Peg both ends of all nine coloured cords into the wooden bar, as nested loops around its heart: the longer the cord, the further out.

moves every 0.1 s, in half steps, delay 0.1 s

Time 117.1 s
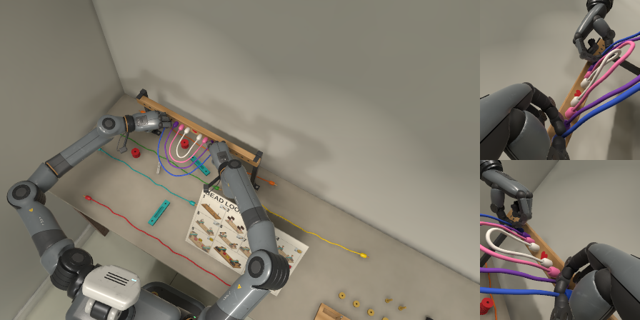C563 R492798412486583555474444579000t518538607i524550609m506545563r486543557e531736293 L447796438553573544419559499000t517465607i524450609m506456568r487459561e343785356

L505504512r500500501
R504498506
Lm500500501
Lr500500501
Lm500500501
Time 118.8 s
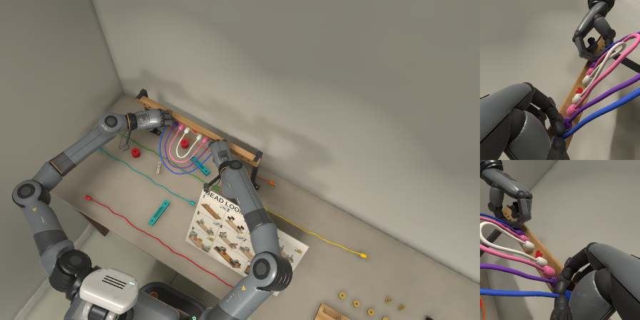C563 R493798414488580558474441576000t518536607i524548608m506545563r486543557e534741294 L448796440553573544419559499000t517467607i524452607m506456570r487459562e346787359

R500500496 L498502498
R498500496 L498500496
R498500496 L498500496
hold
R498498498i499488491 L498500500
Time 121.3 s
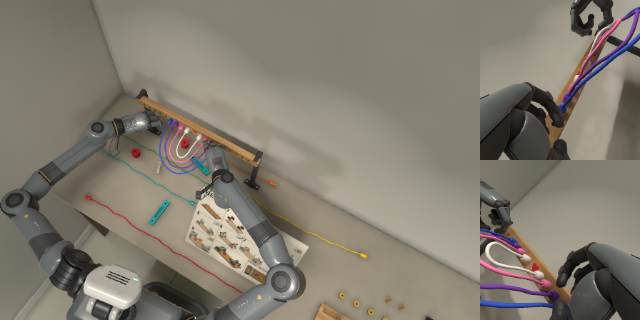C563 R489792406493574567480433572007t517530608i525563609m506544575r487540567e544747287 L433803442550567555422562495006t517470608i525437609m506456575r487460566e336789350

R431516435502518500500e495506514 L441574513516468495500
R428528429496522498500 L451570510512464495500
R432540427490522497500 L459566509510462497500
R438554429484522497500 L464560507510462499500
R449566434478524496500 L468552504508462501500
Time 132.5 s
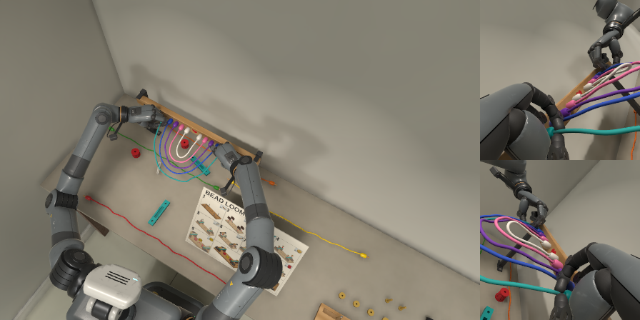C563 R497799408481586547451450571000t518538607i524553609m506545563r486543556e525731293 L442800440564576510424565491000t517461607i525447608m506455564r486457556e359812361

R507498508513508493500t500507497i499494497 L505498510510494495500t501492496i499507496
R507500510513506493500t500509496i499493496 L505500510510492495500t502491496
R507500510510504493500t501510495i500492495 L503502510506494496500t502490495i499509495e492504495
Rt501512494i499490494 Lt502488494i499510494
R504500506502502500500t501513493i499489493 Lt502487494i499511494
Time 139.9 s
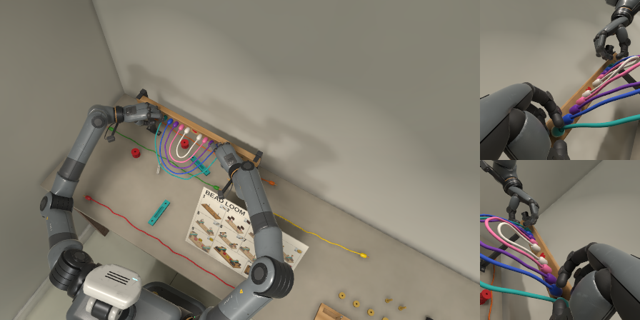C563 R498793407487580558454443568006t517530607i525562609m506544575r487540567e532732287 L437798442563574522426566489007t517470607i525438609m506456575r487459567e354812358

R485478493511504515500 L441544511503472518500
R484480495511504515500 L443554516501470518500
R482482495509504515500 L448560522502466520500
R484480497507506513500 L450562524502466520500
R484478495505506512500 L452560528501466518500
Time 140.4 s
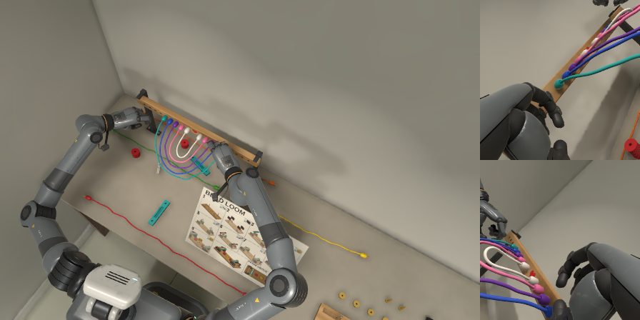C563 R494787406479573566465432564006t517530607i525562609m506544575r487540567e544743282 L420811447541583538422554469007t517470607i525438609m506456575r487459567e341811348

R482478495505506512500 L454560532501466518500
R480480496503506510500 L452556534499466518500
R484484497499506510500 L453554536499466518500
R484490495497506508500 L448550534498466520500
R484496495497504508500 L446546532498466520500
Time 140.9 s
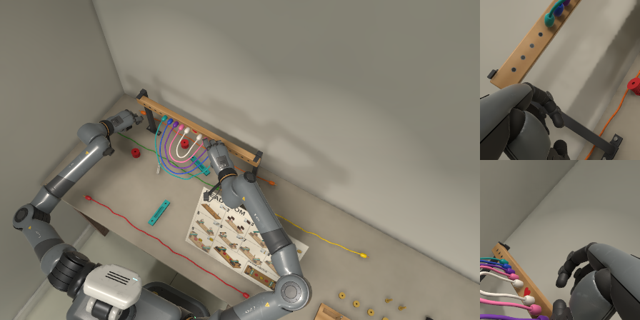C563 R489781405477569569476427565006t517530607i525562609m506544575r487540567e550754281 L406827456513587547428541444007t517470607i525438609m506456575r487459567e338811345

R486502495497502508500 L446542530497466518500
R488506495494502506500 L446542526495466518500
R488506495494502506500 L446540524495466518500
R488504495497502508500 L448538522495466518500
R490506495497502508500 L451538520495466518500
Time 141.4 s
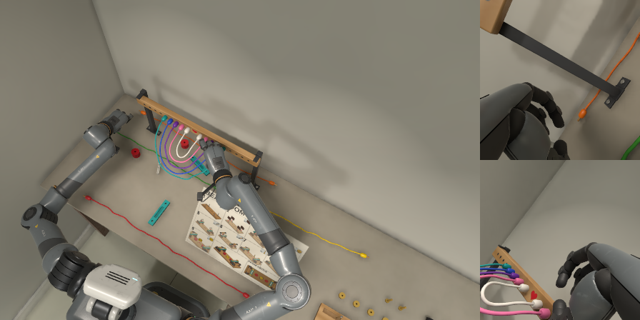C563 R485782403474570566483429568006t517530607i525562609m506544575r487540567e551757282 L390839464483589542444526422007t517470607i525438609m506456575r487459567e342816347

R490506497495502508500 L455534520497466518500
R490506497494500506500 L459530517497470516500
R490506497496500504500 L465524513497474514500
R494504496498500504500 L475516508497482510500
R496502498 L486510505498488506500
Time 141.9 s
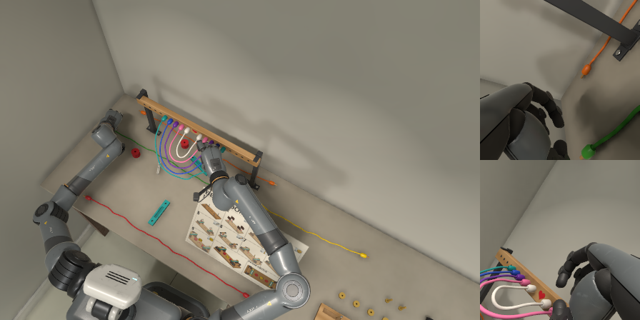C563 R482784402470571564489431571006t517530607i525562609m506544575r487540567e551759283 L377847468458586530466516407007t517470607i525438609m506456575r487459567e350819351

L494504502500494504500
hold
hold
hold
L500512500
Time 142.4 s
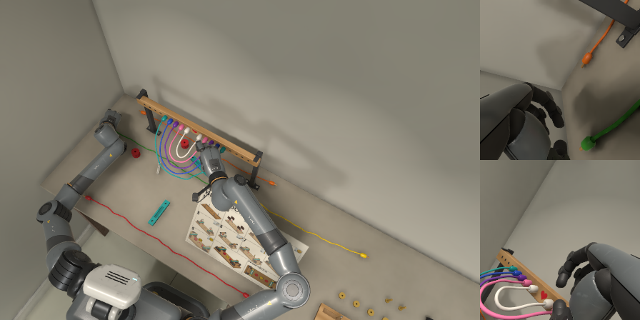C563 R481784402469571564489431571006t517530607i525562609m506544575r487540567e551760284 L375849469454585527471515405007t517470607i525438609m506456575r487459567e352820352

L500528502500502500500
L500546502
L500554502500502500500
L498548502
L500536500500502500500
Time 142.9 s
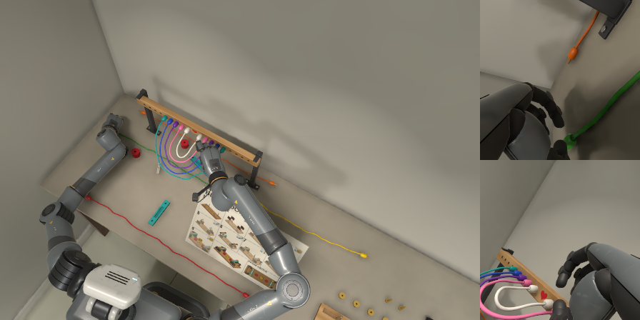C563 R481784402469571564489431571006t517530607i525562609m506544575r487540567e551760284 L374859469454585527470514406007t517470607i525438609m506456575r487459567e353823351

L500522500
L500512500
hold
hold
Lt500496500i499505500
hold
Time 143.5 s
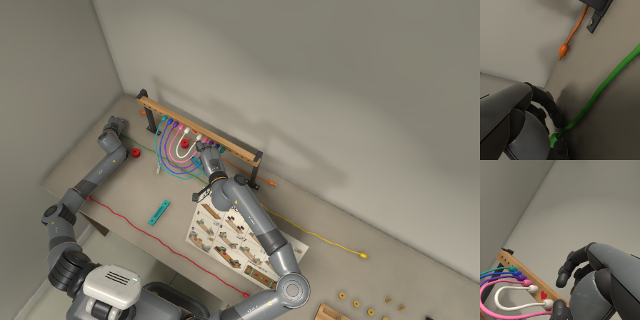C563 R481784402469571564489431571006t517530607i525562609m506544575r487540567e551760284 L374863470455585528469515406007t517470607i525438609m506456575r487459567e354824351

Lt500496500i499505500
R500500500 Lt500497500i499505500
Lt500497500i499505500
Lt500497500i499505500
Lt500496500i499505500
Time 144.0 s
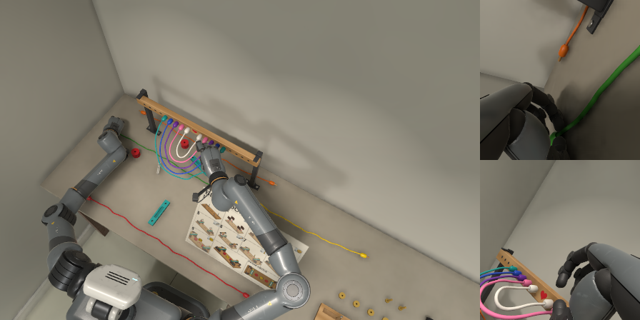C563 R482784402469571564489431571006t517530607i525562609m506544575r487540567e551760284 L375863470455585528469515406000t517465608i525445609m506456575r487459567e354824351

Lt500501500i499505500
hold
L498502498i499506498
L498492498t501495498i500503498
L498476500t502489495i500507495m500500498r500500497
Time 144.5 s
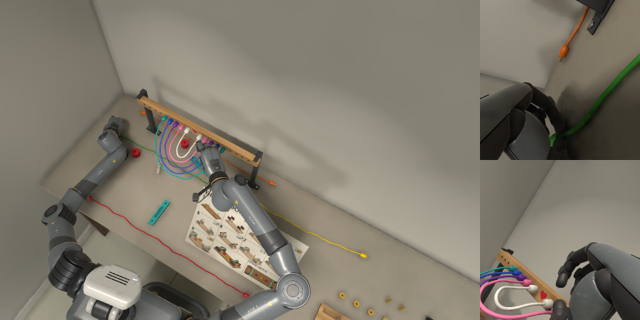C563 R482784402469571564489431571006t517530607i525562609m506544575r487540567e551760284 L375863470455585528469515406000t517467608i524449609m506456575r487459567e354824351

L498456502t502486494i499509493m500500497
L500444500t501492497i499505497m500500497r500500497
L500446498i500505497m500500497r500500497
L500458500t501493497m500500497r500500497e490480507
L500478500t501492497m500500497r500500497
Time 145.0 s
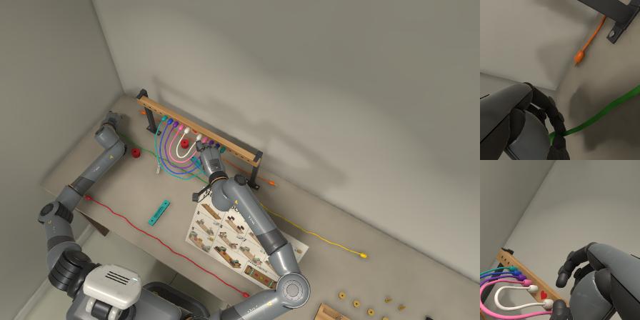C563 R482784402469571564489431571006t517530607i525562609m506544575r487540567e551760284 L374852469455585528469515406000t517464608i524450609m506456571r487459563e352821351

L500492500m500500497r500500497
Lm500500497
Li500506496m500500497r500499497
L500498500m500500497
R498500498498502502500 L504490498
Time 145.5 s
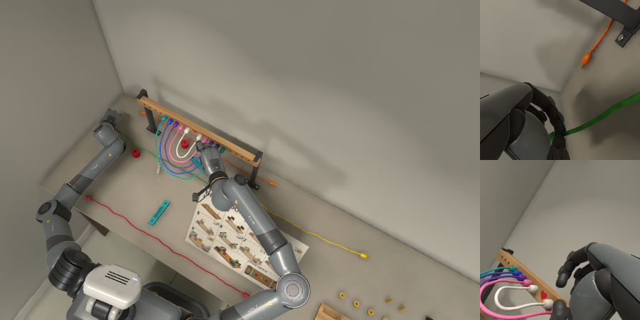C563 R482784402469571564489431571006t517530607i525562609m506544575r487540567e551760284 L374849469455585528469514406000t517464608i524449609m506456566r487459559e351819352

R496502496 L508476497502502500500m500499498r500499499
R494504494494500504500 L516454497506504500500
R491504493492500507500 L520432494508504499500
R487504491490502507500 L524414494508506499500
R485506491488502507500 L526402498510506499500
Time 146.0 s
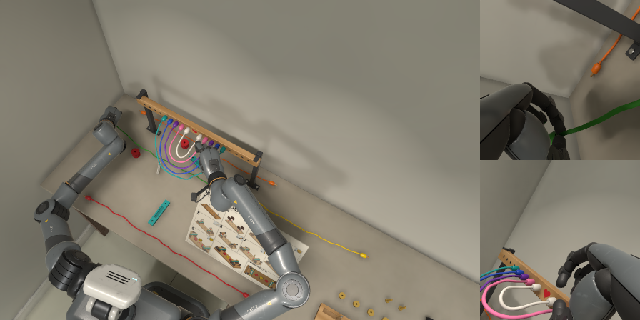C563 R480785401467572561492433574006t517530607i525562609m506544575r487540567e551759284 L377840469455584532467518407000t517464608i524449609m506455563r486457557e350817352

R485508491489504509500 L522396500510506497500
R485508491489504509500 L518396501508506497500
R485508489489502509500 L516394503508506499500
R485506489489502509500 L514394503510508499500e499460516
R485508489489504509500 L512394503510508499500
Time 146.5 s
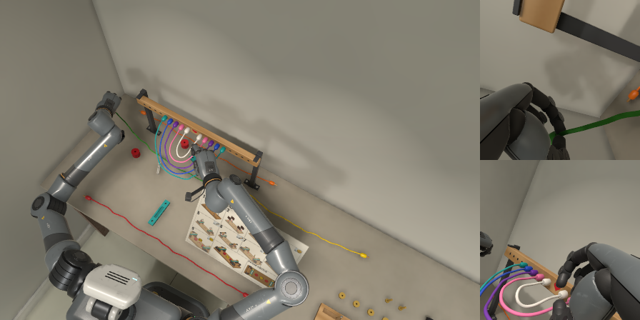C563 R476787398463575554500441581006t517530607i525562609m506544575r487540567e550758285 L383811469459581542462526411000t517464608i524449609m506455563r486457557e350809356

R483508489489504509500 L508394503510508499500
R483508489489502509500 L506394504510508497500
R483508489489502509500 L504394504510506497500
R481508489489504509500 L504392502510506499500
R481510487489504509500 L502394500510508499500
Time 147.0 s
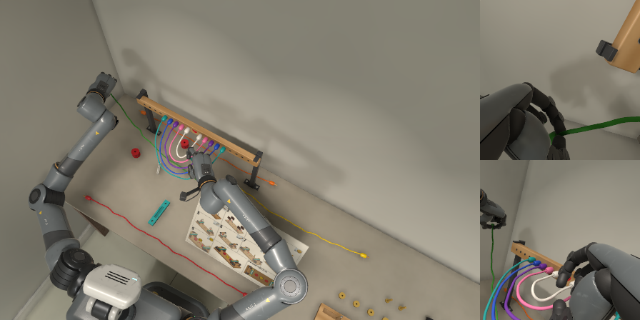C563 R471790395458577547507451587006t517530607i525562609m506544575r487540567e550758286 L386782470463577552456535417000t517464608i524449609m506455563r486457557e351799361

R481510487489504509500 L500394498510510499500
R481510487489504509500 L498394496510510499500
R479512488489504509500 L498392494512508499500
R479512488487504511500 L499394490512510499500
R477514486487506511500 L499394486512510499500
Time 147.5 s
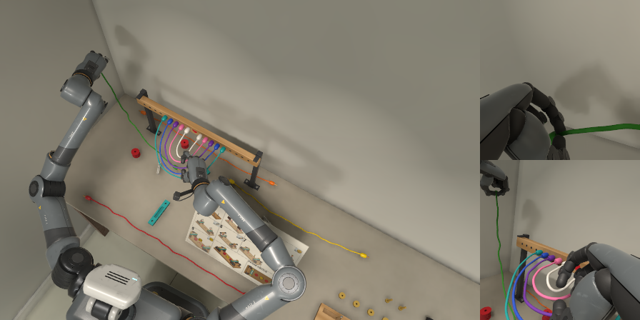C563 R465793392452578540514462591006t517530607i525562609m506544575r487540567e549759289 L386752470468572562450543425000t517464608i524449609m506455563r486457557e356787365

R475514484487506511500 L498394480512510499500
R473516484487506511500 L500398474512512499500
R473520484485506513500 L501400466514514499500
R471522482485506515500 L505404458514514499500
R468524480485508515500 L510410449514514499500e495464492
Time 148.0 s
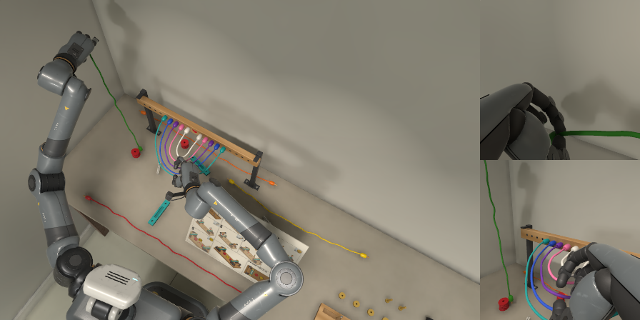C563 R458797387445577533523476594006t517530607i525562609m506544575r487540567e547760292 L386724464477564573442551436000t517464608i524449609m506455563r486457557e359775366

R466526477483508515500 L517418438514516501500
R464526477483508515500 L523428430514518501500
R466528479485508517500 L530440421514518501500
R468532476485508517500 L538452417512518501500
R470534476487508515500 L544462414510518499500t501492496i499507496
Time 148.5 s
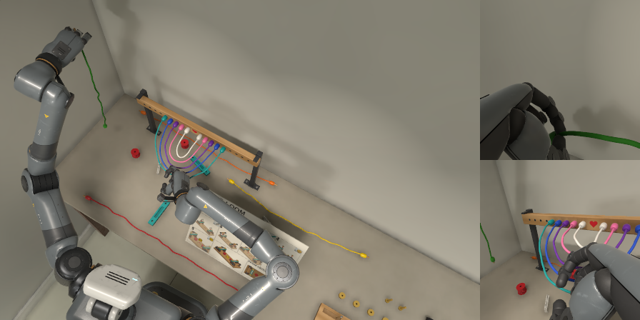C563 R449804381436572526533495594006t517530607i525562609m506544575r487540567e545764297 L392702447488554584433558453000t517464608i524449609m506455563r486457557e357769364

R470532478487508515500 L549470412510518499500t501491495i499508495
R474532480487508515500 L553478410510518501500t501489495i499510494
R477532482489508515500 L553482412508518503500t502488494i499511493
R479532484491508515500 L555486411508516503500t502486493i499512492
R481530485491508515500 L557490411506516502500t502485492i499513491
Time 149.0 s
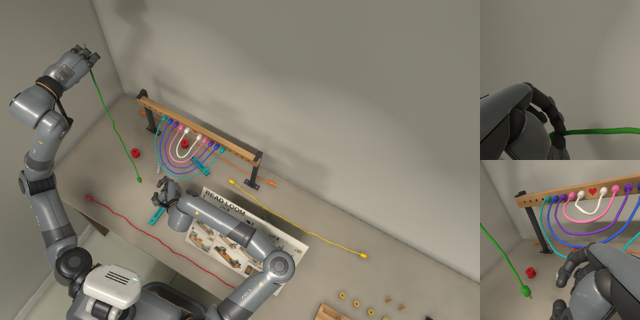C563 R441813376428565524540511591006t517530607i525562609m506544575r487540567e543770301 L406694423502545589426561471000t517464608i524450609m506455563r486457557e356769363

R485530489491506515500 L555490409506518502500
R487530491493506515500 L551490412506518502500
R492528495493506513500 L546490420506516502500
R496522496495506510500 L537490433504514504500t502487493i499511492
R496516498497504508500 L524494452502510502500t502488494i499510493
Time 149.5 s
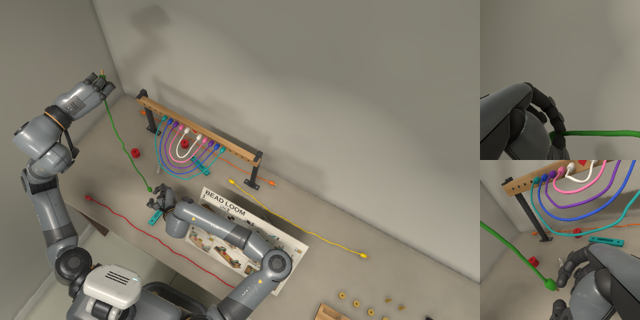C563 R437821373421556524543524587006t517530607i525562609m506544575r487540567e543778303 L421691399515538591422561487000t517463608i524450609m506455563r486457557e358767364

R498510500498502504500 L516496471500506500500t501489495i499509494
L505496488500504500500t501492496i500506496
L502498496
hold
L500500500
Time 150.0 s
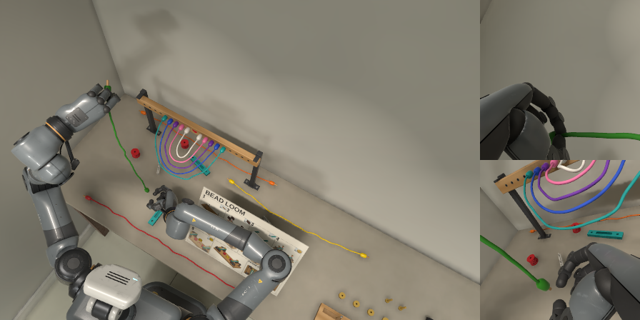C563 R436823373419553525544527586006t517530607i525562609m506544575r487540567e543781303 L425690392520537591421560492000t517463608i524450609m506455563r486457557e360765364

hold
hold
hold
hold
hold
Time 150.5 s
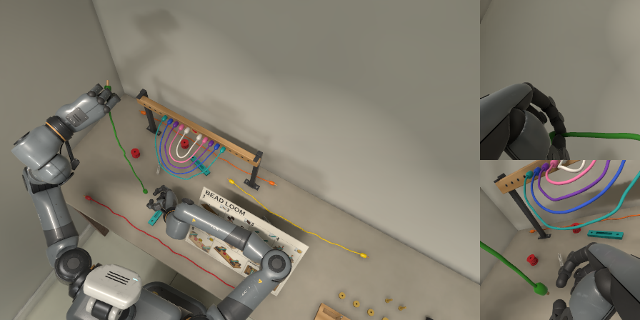C563 R436823373419553525544527586006t517530607i525562609m506544575r487540567e543781303 L425690392520537591421560492000t517463608i524450609m506455563r486457557e360765364

hold
hold
hold
hold
hold
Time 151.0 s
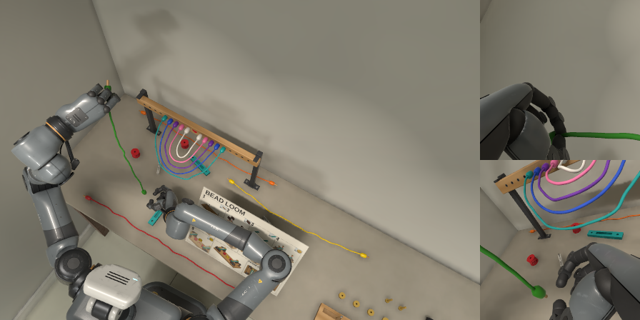C563 R436823373419553525544527586006t517530607i525562609m506544575r487540567e543781303 L425690392520537591421560492000t517463608i524450609m506455563r486457557e360765364

hold
hold
hold
hold
hold
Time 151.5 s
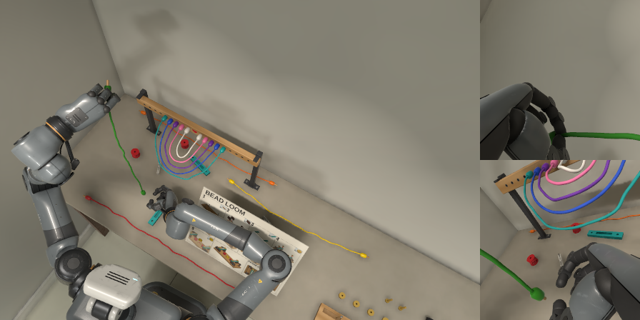C563 R436823373419553525544527586006t517530607i525562609m506544575r487540567e543781303 L425690392520537591421560492000t517463608i524450609m506455563r486457557e360765364

hold
hold
hold
hold
hold
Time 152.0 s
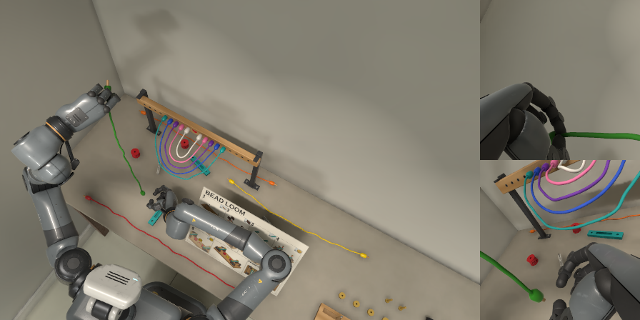C563 R436823373419553525544527586006t517530607i525562609m506544575r487540567e543781303 L425690392520537591421560492000t517463608i524450609m506455563r486457557e360765364

hold
R494500502
R487498507502500498500
R479496514504500496500
R475496518506500496500e474494526
R479498516506500498500
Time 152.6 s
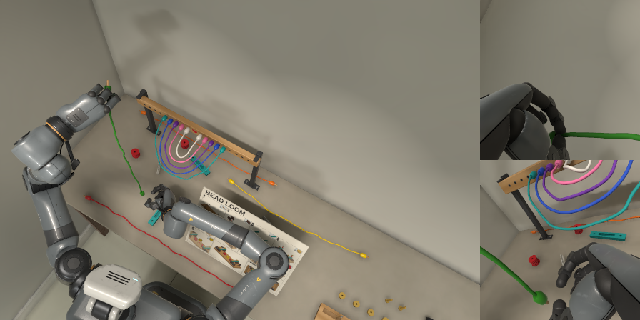C563 R433823375420554525544525586006t517530607i525562609m506544575r487540567e540781305 L425690392520537591421560492000t517463608i524450609m506455563r486457557e360765364

R485498511504500498500
hold
hold
hold
R500500500
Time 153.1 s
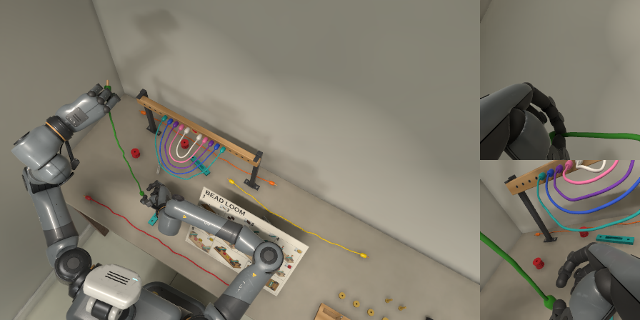C563 R430823377421555527544522587006t517530607i525562609m506544575r487540567e537780308 L425690392520537591421560492000t517463608i524450609m506455563r486457557e360765364

R498500500
R490500501
R480500502
R476500504
R476500506498500500500
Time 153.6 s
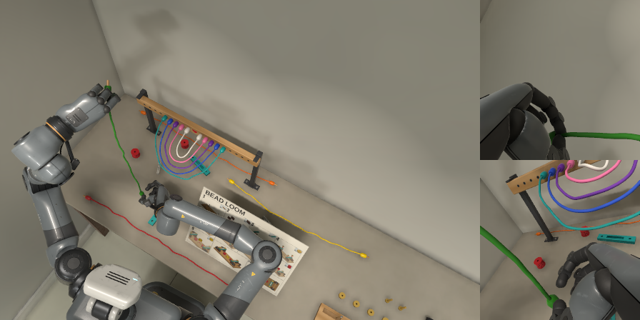C563 R428823377421555527544522587006t517530607i525562609m506544575r487540567e535781310 L425690392520537591421560492000t517463608i524450609m506455563r486457557e360765364

hold
R496500500
hold
hold
Rt500502500i500497500
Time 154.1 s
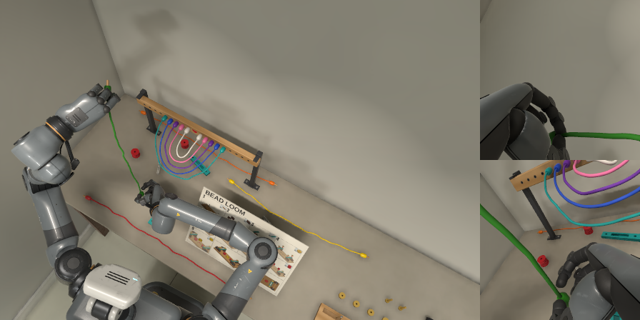C563 R425823378421555526544523587006t517530607i525562609m506544575r487540567e533781312 L425690392520537591421560492000t517463608i524450609m506455563r486457557e360765364

Rt500504500i500495500
Ri500495500
Rt500503500i500495500
Rt500503500i500495500
Rt500503500i500495500
